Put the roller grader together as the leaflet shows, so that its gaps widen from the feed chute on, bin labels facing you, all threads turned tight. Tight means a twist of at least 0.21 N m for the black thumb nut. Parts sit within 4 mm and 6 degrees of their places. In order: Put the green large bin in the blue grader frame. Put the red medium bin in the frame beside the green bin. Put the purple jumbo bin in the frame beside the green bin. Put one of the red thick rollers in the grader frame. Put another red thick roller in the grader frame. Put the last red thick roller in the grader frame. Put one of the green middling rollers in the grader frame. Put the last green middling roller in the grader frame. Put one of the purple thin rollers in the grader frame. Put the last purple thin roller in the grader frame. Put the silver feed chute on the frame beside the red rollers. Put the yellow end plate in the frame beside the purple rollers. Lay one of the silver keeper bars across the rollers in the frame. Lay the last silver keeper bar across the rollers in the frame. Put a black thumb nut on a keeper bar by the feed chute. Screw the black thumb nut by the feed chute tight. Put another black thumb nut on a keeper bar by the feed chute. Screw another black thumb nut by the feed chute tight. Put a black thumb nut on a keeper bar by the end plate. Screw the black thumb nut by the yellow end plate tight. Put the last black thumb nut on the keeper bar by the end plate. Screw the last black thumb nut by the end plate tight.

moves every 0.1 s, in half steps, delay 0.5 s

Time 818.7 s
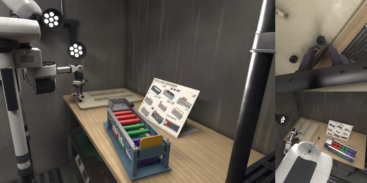C516 R380620614500600499473499404037e321562546

R502542500
R500536500
R500532500
R500530500
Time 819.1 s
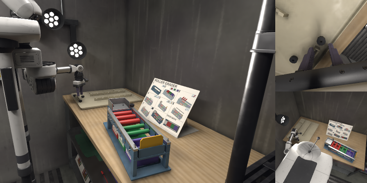C516 R380622614500600500473500404037e321563546

R500528500
R500516500
hold
hold
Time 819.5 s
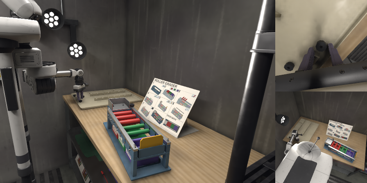C516 R380630614500600501473501404037e321567545

R500500500500500500463
hold
hold
hold
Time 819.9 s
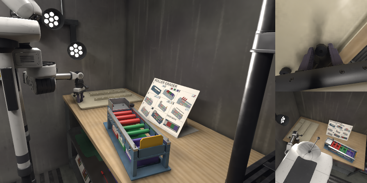C516 R380635614500600501473501404037e321569545

hold
hold
hold
hold
R500462500
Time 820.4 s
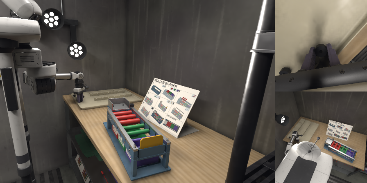C516 R380635614500600501473501404029e321569545

R502424496
R509412485500498500500
R521426470500494500500
R535446449500486500500
R547460430498480500500
R556468419498476500500e493490493
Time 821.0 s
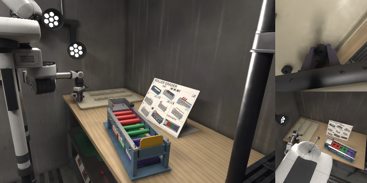C516 R380627614500600501473501404029e321565545

R562468413498474500500e498488498
R563468409500474500500e504488502
R565466408500476500500e506480505
R565466408498476498500e511480509
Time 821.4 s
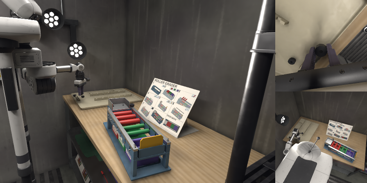C516 R387615604500600501482501402029e319558544

R565468409498476498500
R563468409498476500500
R565468408498476500500
R565468408498474500500
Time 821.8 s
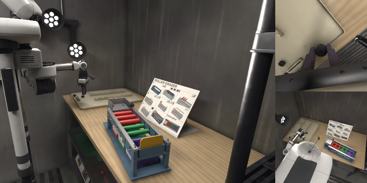C516 R399608585499600501500501400029e319555544

R565468408500474498500
R565468408500474498500
R565470408498472498500
R565472408498468500500
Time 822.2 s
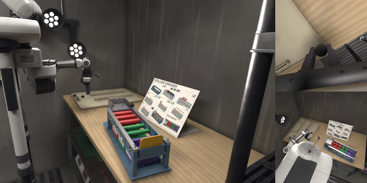C516 R412601566499600501517501402029e324550547

R565476408498466500500
R565480408498470498500
R565484408498476498500
R565486408500480498500e608482522
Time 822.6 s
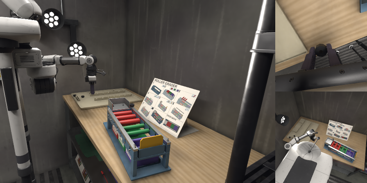C516 R426595546500600501536501407029e336541553

R567490406500480500500e618498525
R567494404498480500500e625494513
R567496404498480500500e630502508
R565500404498478498500e629504498
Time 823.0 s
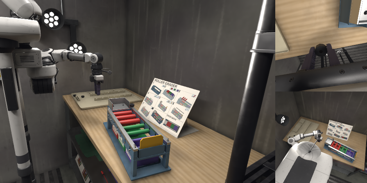C516 R439590527500600501556501417029e354530557

R560504411498478498500e625518491
R539502443e581520493
Re532514497
R500500500500498500500
